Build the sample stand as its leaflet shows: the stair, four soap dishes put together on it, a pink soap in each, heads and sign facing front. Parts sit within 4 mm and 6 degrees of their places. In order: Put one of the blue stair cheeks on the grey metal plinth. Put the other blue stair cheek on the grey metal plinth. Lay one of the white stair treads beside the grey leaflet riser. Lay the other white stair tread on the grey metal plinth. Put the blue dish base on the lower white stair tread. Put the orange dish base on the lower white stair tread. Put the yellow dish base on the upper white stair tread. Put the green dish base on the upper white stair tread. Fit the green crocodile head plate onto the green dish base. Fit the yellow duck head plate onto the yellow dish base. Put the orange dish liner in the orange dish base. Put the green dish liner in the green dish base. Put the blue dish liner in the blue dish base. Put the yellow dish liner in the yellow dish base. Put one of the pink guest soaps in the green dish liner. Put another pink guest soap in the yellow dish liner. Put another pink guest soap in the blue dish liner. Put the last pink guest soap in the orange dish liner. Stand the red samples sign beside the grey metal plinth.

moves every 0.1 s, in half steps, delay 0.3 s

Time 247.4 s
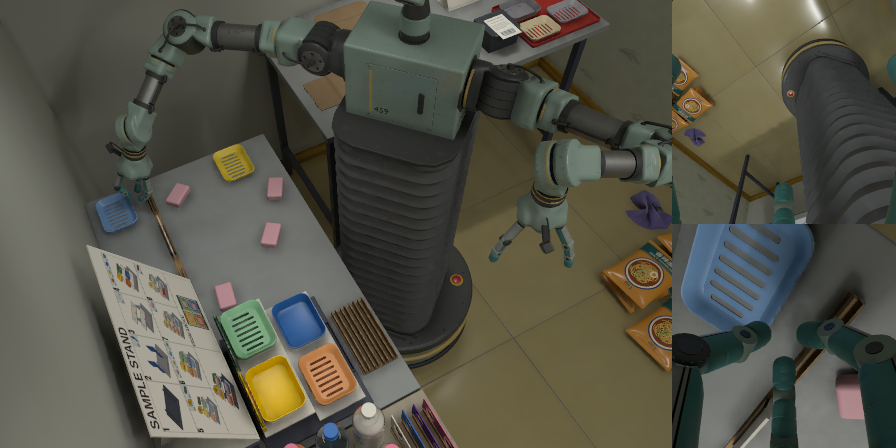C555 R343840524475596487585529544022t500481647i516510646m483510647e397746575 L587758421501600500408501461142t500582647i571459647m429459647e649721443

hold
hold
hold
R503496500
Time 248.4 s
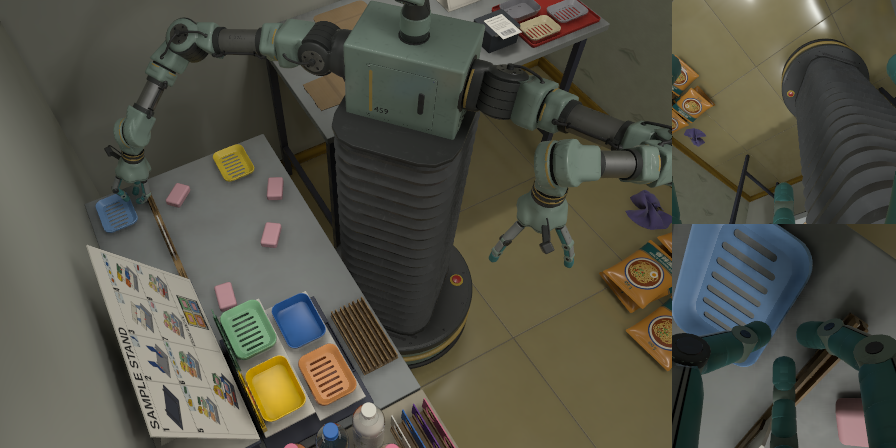C555 R341843524474596487585529544022t500481647i516510646m483510647e397748575 L587758421501600500408501461142t500582647i571459647m429459647e649721443

R494540492
R492538493
R495524496
R499512498500500500500
R500500500
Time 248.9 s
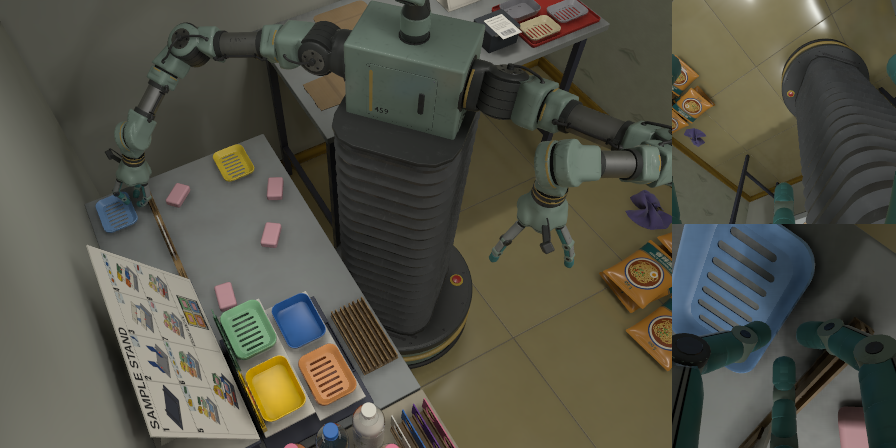C555 R340848523474596486584529545022t500481647i516510646m483510647e398754573 L587758421501600500408501461142t500582647i571459647m429459647e649721443

hold
hold
hold
Rt500505500i496498500m504498500
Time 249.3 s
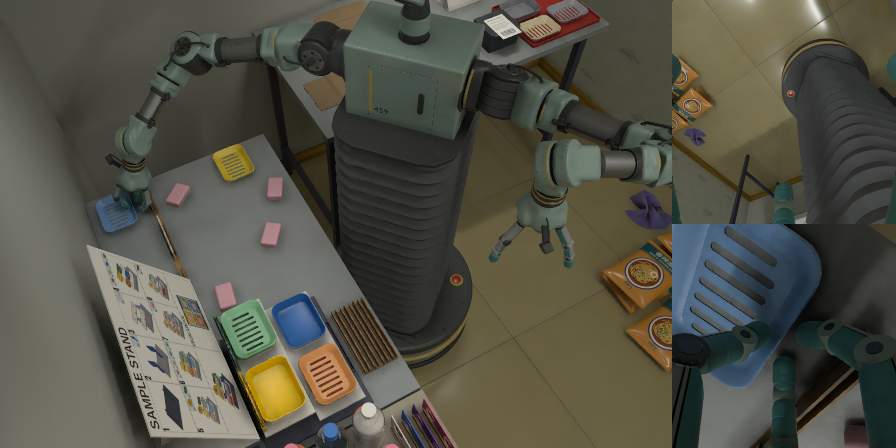C555 R339850523474596486584529545022t500481647i516510646m483510646e398757573 L587758421501600500408501461142t500582647i571459647m429459647e649721443

hold
Rt500505500i496498500m504497500
Rt500505500i496497500m504497500
Rt500505500i496497500m504497500
Rt500505500i496497500m505497500
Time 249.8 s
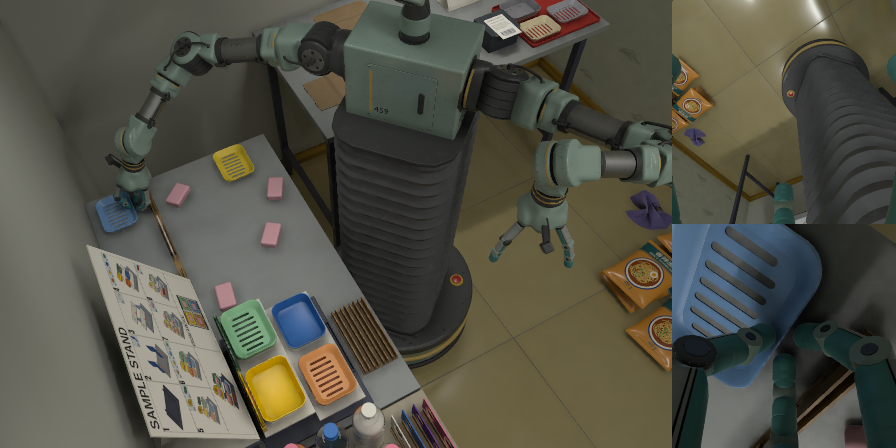C555 R339850523474596486584529545014t500485647i513508646m487508647e398757573 L587758421501600500408501461142t500582647i571459647m429459647e649721443

Rt500500499i495497500m505497500
Rt500499499i495497499m506497499
Ri494496499m506496499
Rt500506498i495497497m505496497
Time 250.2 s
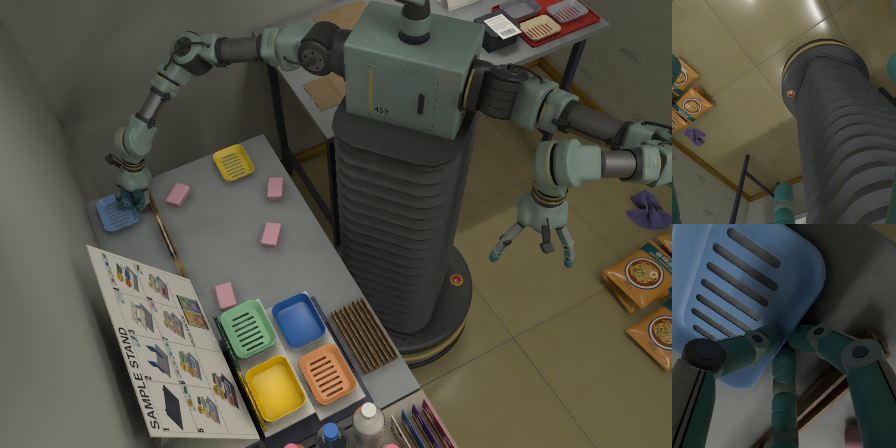C555 R340850523474596486584529545008t500488648i510506648m490506648e398757573 L587758421501600500408501461142t500582647i571459647m429459647e649721443

Rt500513495i489493492m512493492
Rt500518491i482489486m518489486
R503488500t500518490i481488486m519488485
R506470501500500497500t500518490
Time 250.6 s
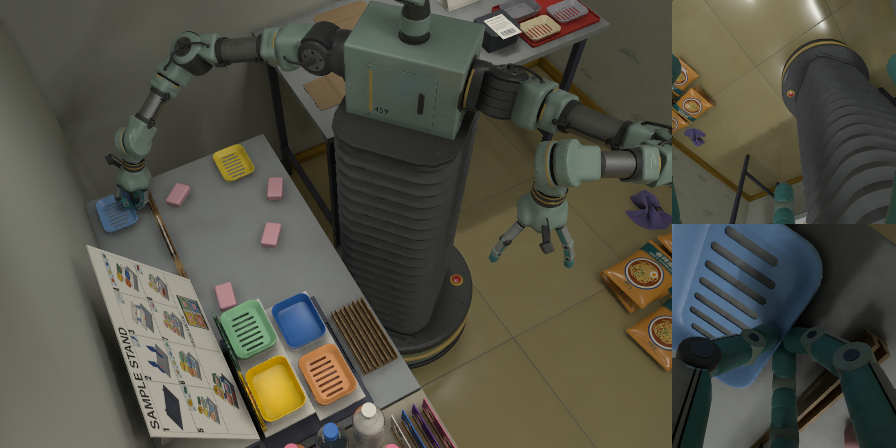C555 R339850523474596486584529545002t500488647i506504647m494504647e398757573 L587758421501600500408501461142t500582647i571459647m429459647e649721443

R518452497
R537438489
R564432479
R594426469
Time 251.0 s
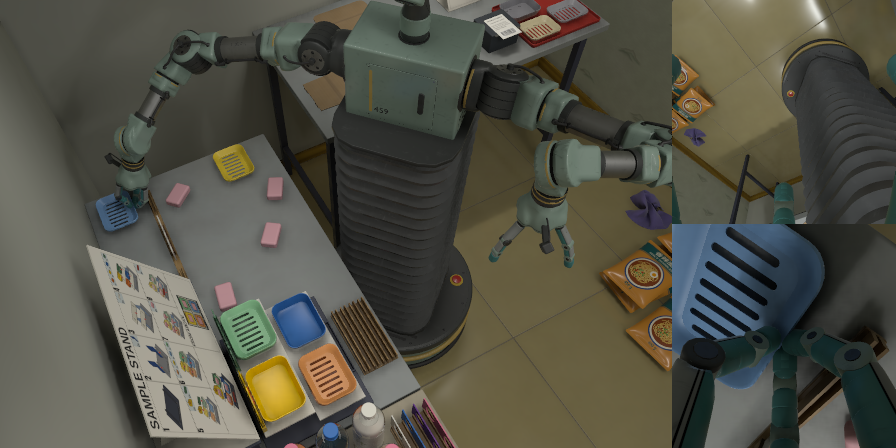C555 R340847523475596486585528545000t500489647i506504646m495504646e398754573 L587758421501600500408501461142t500582647i571459647m429459647e649721443

R620424457502500499500
R639422448
R648424438
R651426431
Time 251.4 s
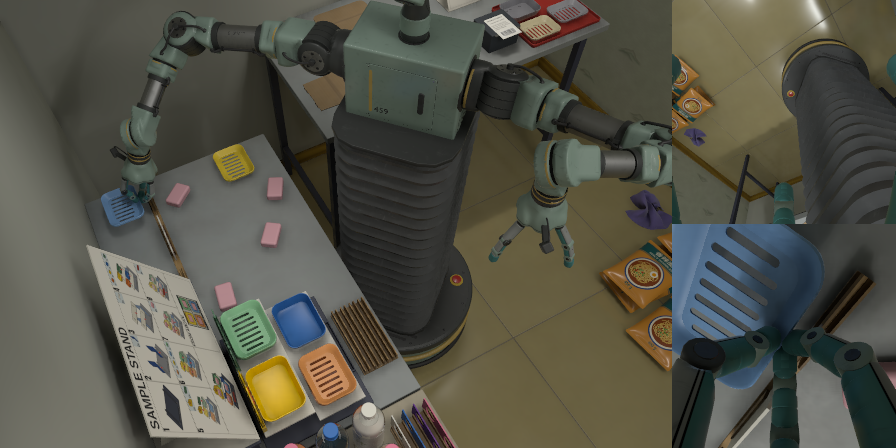C555 R350838519475596486585528545000t500489647i506504646m495504646e397743576 L587758421501600500408501461142t500582647i571459647m429459647e649721443

R652428425
R652432422499502498500
R651436418
R649438415
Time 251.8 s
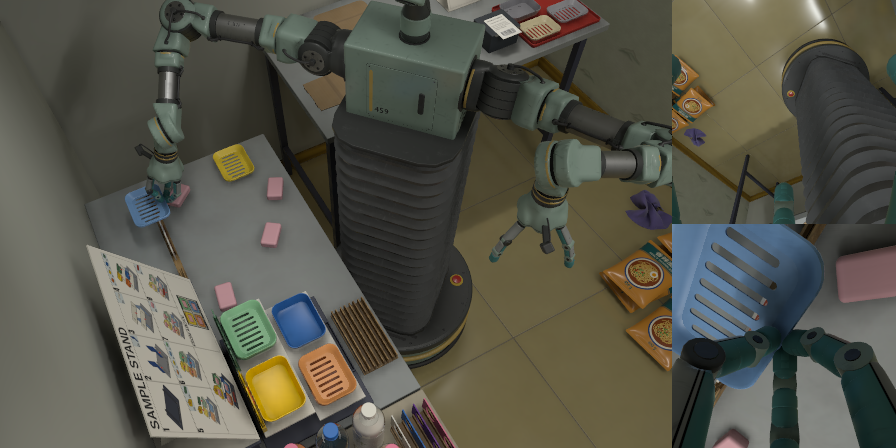C555 R377825507476596487585528545000t500489647i506504646m495504646e397733576 L587758421501600500408501461142t500582647i571459647m429459647e649721443

R645442410
R642444405
R642446400
R640448394
